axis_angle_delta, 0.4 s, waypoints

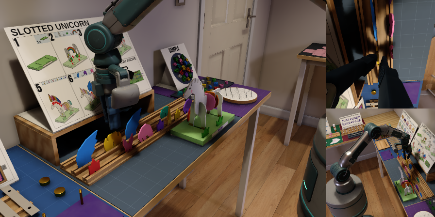R 684 98 102, -2 -3 -100, -86 51 0, 11. Base. Camera 245 666 471, 40 -82 -41, -90 -45 0

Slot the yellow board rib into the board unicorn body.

position: 1.1 2.5 -0.8; rotation: 0.10 -0.07 0.99 18.8
base: 0.0 0.0 0.0
